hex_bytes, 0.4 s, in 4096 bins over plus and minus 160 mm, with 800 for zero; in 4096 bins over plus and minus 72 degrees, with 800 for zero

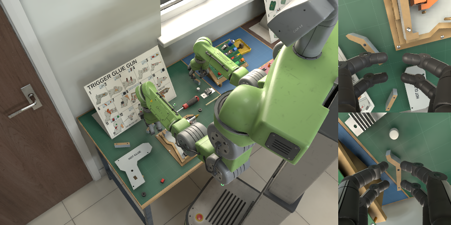R 148 1188 1111, -2 97 23, -99 1 -14, 18, tips 19 -17 147, 18 17 147, -18 18 146, -18 -17 146. L -82 1197 770, 6 100 -5, 39 -7 -92, 20, tips 18 18 130, 18 -18 130, -18 -18 131, -18 18 131. Base. Camera 2009, 0 81 58, 100 0 0

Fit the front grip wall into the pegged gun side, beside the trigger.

8028047FE800800800DB58008008008008008008008008008008008003037E78DE83A7DA947D76800800800800800800800800800800800800800800800
